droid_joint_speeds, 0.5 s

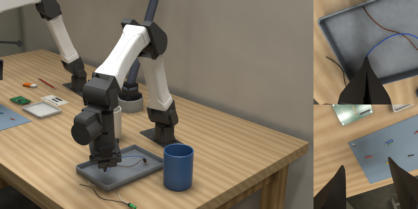R joints -1 21 79 77 86 0, 396 -294 124, 6 7 -100, 1 100 7, 75. L joints -26 20 101 63 90 41, 344 405 35, -6 -4 -100, -92 38 4, 0. Camera 921 1447 681, -55 -76 -36, -81 58 1

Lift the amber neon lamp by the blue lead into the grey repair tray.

[0.00, 0.00, 0.00, 0.00, 0.00, 0.00, 0.00, 0.03, 0.05, 0.00, -0.08, 0.00, 0.00, 1.00]
